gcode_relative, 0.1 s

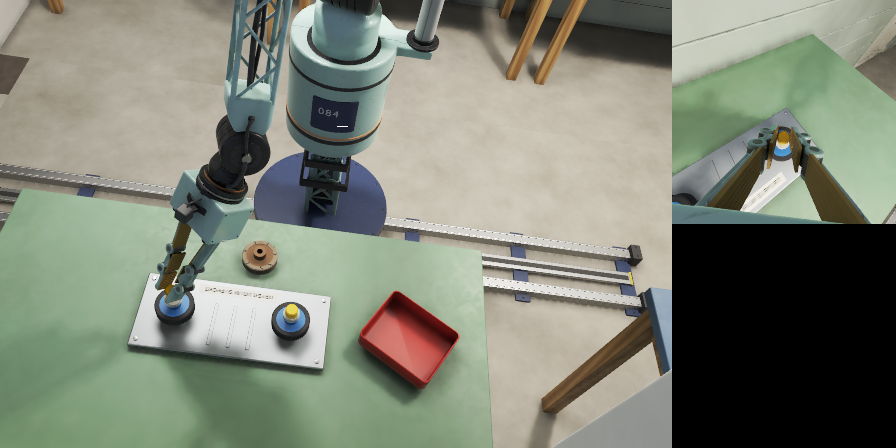R 787 -270 124, 40 -36 -84, -67 -74 0, 23. Camera 1328 -9 1171, -58 3 -82, -9 99 11

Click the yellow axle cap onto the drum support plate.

G91 G1 X0.3 Y-0.5 Z-4.1 A0.0 B0.0 C0.0 S13.2
